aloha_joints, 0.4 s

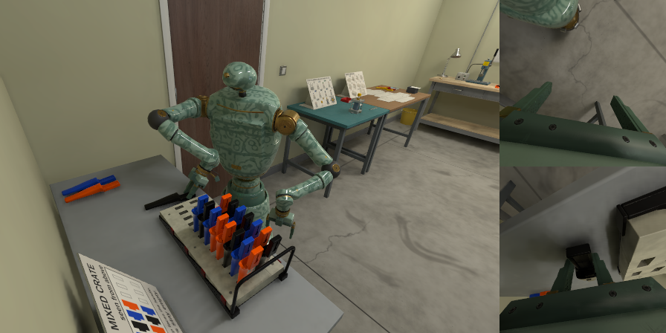R joints 108 10 -126 119 -157 108 -61, 453 -116 784, 47 -36 -81, 61 80 0, 35. L joints 9 55 -31 116 71 -95 68, 339 327 627, 0 0 -100, 0 100 0, 110. Torso joints 227. Base. Camera 1264 505 1515, -81 -31 -49, -39 92 6
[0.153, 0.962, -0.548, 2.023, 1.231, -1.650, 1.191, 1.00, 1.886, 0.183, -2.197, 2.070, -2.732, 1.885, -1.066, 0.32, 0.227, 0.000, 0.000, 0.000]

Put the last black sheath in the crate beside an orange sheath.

[0.154, 0.957, -0.551, 2.016, 1.228, -1.649, 1.188, 1.00, 1.976, 0.298, -2.072, 2.101, -2.612, 1.876, -1.122, 0.23, 0.228, 0.000, 0.000, 0.000]
